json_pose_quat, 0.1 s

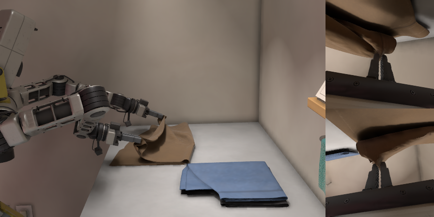R 519 -112 868, 93 -22 -29, 23 97 0, 7. L 735 195 858, 90 -14 -42, 16 99 0, 6. Base. Camera 66 -1491 1350, 37 90 -24, 92 -39 -4
{"right": {"position": [0.519, -0.112, 0.868], "rotation": [0.592, 0.094, 0.797, -0.068], "gripper": 0.007}, "left": {"position": [0.735, 0.195, 0.858], "rotation": [0.537, 0.067, 0.840, -0.042], "gripper": 0.006}, "base": [0.000, 0.000, 0.000]}

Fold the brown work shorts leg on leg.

{"right": {"position": [0.506, -0.107, 0.851], "rotation": [0.604, 0.095, 0.788, -0.073], "gripper": 0.005}, "left": {"position": [0.731, 0.196, 0.852], "rotation": [0.531, 0.068, 0.844, -0.041], "gripper": 0.008}}
